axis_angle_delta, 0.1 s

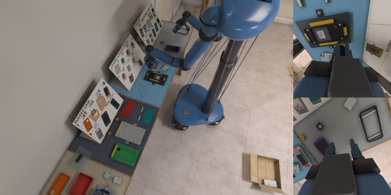R 399 -331 144, 34 -13 -93, -33 -95 1, 50. L 494 156 93, 0 0 -100, 94 -34 0, 16. Base. Camera 32 1256 1518, 22 -47 -85, -93 -37 -4

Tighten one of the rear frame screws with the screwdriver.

right position: 0.1 0.0 0.0
left position: 0.1 0.1 -0.3; rotation: 0.00 0.00 -1.00 30.0; gripper: 0.0
base: 0.0 0.0 0.0
